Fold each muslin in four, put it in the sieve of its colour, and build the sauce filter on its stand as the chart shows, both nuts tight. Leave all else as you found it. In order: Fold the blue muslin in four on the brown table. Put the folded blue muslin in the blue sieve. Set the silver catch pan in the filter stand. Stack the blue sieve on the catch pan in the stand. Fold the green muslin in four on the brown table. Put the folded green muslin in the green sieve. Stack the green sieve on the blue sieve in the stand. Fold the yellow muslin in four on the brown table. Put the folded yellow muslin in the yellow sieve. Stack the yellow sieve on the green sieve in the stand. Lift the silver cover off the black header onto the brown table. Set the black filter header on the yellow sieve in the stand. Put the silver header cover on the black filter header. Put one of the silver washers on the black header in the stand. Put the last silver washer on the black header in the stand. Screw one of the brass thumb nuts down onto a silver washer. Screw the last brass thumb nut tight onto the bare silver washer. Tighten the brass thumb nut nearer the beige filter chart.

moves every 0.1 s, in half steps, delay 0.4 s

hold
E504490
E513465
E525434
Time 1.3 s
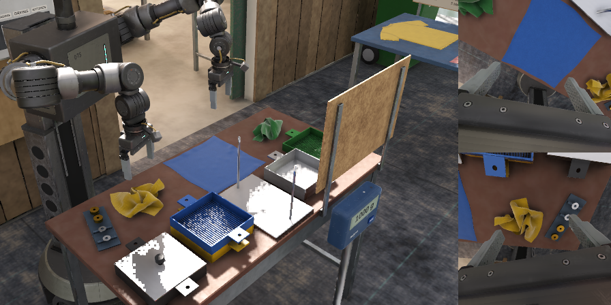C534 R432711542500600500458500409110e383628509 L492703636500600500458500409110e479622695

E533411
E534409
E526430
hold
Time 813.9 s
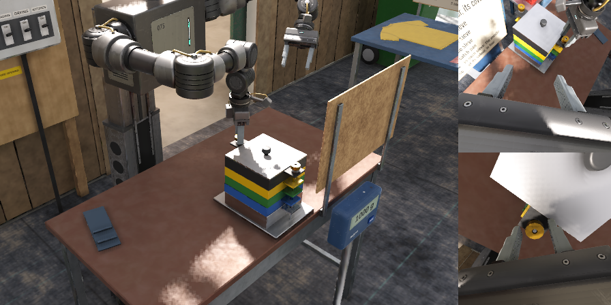C534 R508709581500600501511501401045e476630531 L555665626478571433405500532071e563619735

R500500500499366498500
R500500500501368497500
R500500500501370497500
R500500500501368497500
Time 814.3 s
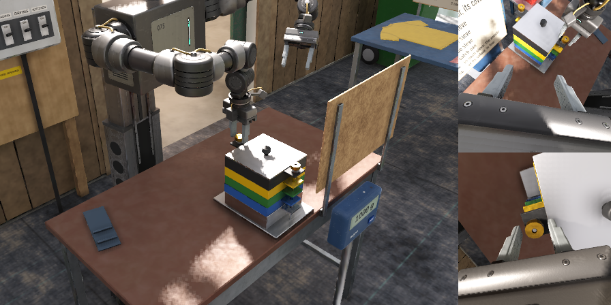C534 R507709581501600502576501435045e476629531 L555665626478571433405500532071e563619735

R500500500501368497500
R500500500501366497500
R498498501501368497500
R497498499499368498500
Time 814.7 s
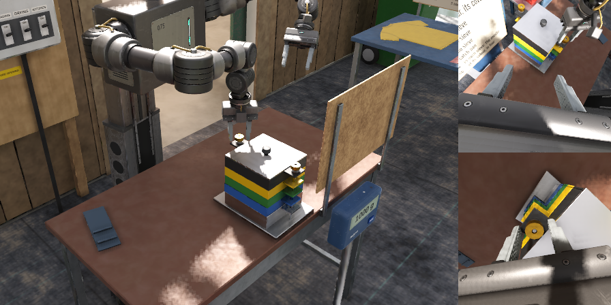C534 R508709581500600502598499519045e476627531 L555665626478571433405500532071e563619735

R499500498499380498500
R500500500501424497500
hold
R500500500500494500500
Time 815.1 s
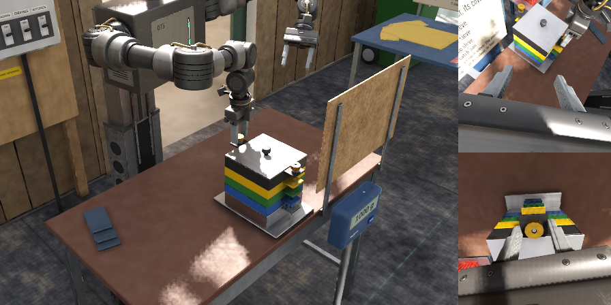C534 R508709581500600503546498589045e476624531 L555665626478571433405500532071e563619735

hold
hold
R500500500500500500495
hold
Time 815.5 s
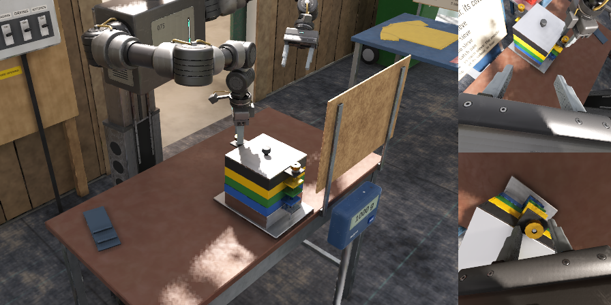C534 R507709581500600502491498600045e476623531 L555665626478571433405500532071e563619735

hold
R499498498500502500495
hold
R500500500500500500495
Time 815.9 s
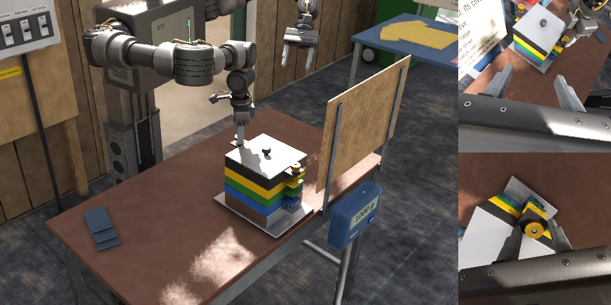C534 R508709581499600502491498600044e476623532 L555665626478571433405500532071e563619735

hold
R500500500500500500495
hold
R500500500500500500495
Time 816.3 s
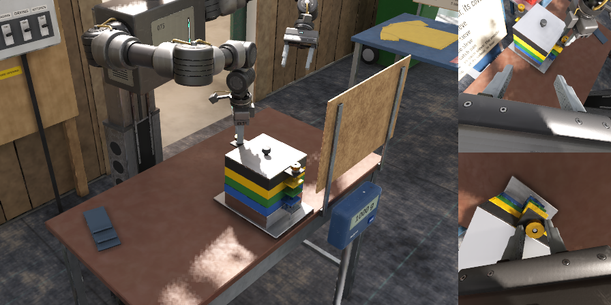C534 R508709581499600502491498600030e476623532 L555665626478571433405500532071e563619735

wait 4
R500500500500508500500
R500500500500536500500
R500500500500566500500
R500500500500584500500
R499500498501588502500
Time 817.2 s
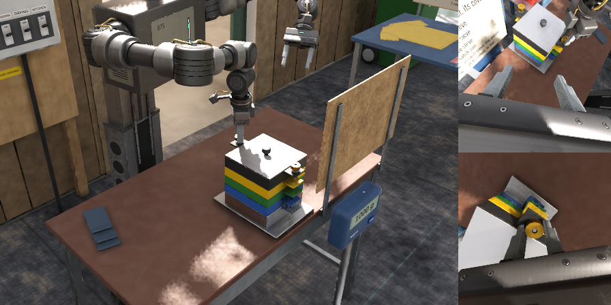C534 R508709581499600502491498600029e476623532 L555665626478571433405500532071e563619735

R499500498501588502500
R499500498499588503500
R500500500499588503500
R498500501499588503500
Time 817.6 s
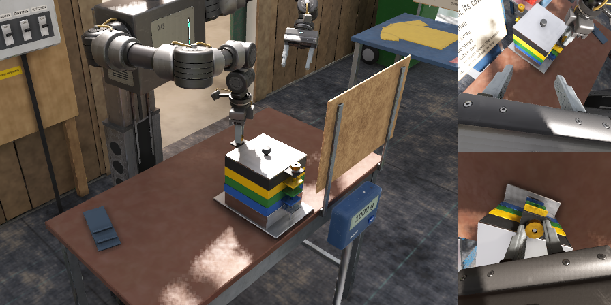C534 R508709581500600502528498596029e476625531 L555665626478571433405500532071e563619735

R498500501501588502500
R498500501501588502500
R498500501499588503500
R498500501499588503500
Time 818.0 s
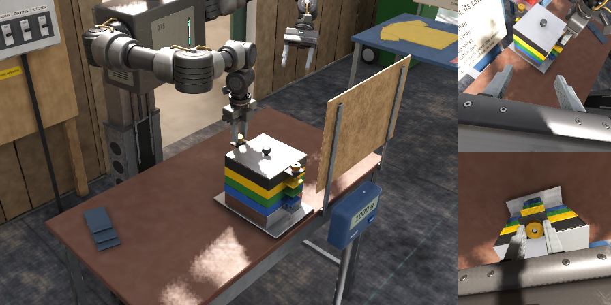C534 R508709581500600502577498564029e476627531 L555665626478571433405500532071e563619735

R498500501499586503500
R499500498501588502500
R499500498501588502500
R499500498501590502500
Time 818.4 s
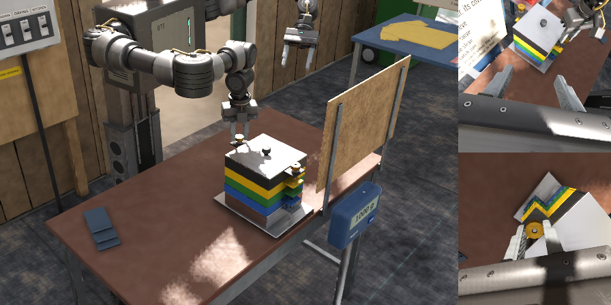C534 R508709581501600502600499509029e476630530 L555665626478571433405500532071e563619735

R499500498499588503500
R500500500499588503500
R500500500499588503500
R500500500501588502500
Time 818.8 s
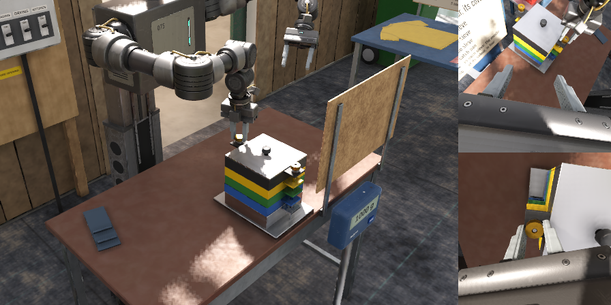C534 R507709581501600502588500452029e476631530 L555665626478571433405500532071e563619735

R500500500501580502500
R500500500501552502500
hold
hold
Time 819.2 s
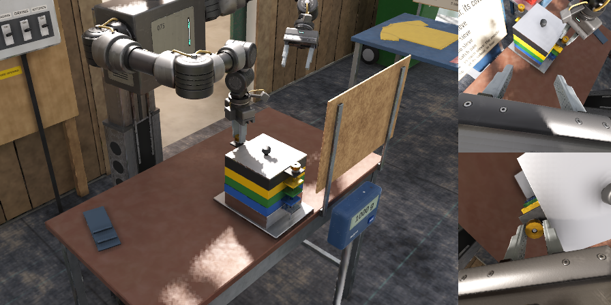C534 R507709581501600501545500411029e476630531 L555665626478571433405500532071e563619735

R500500500500500500516
hold
hold
hold
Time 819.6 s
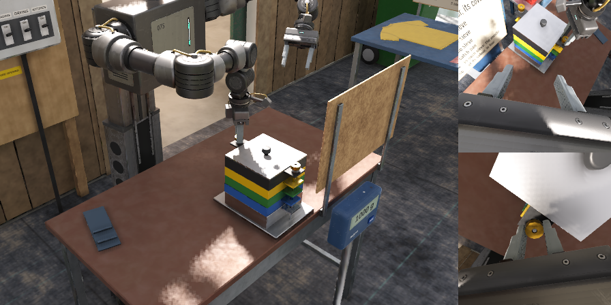C534 R507709581500600501509501400029e476630531 L555665626478571433405500532071e563619735

hold
R500500500500488500500
R500500500500446500500
R500500500501400497500
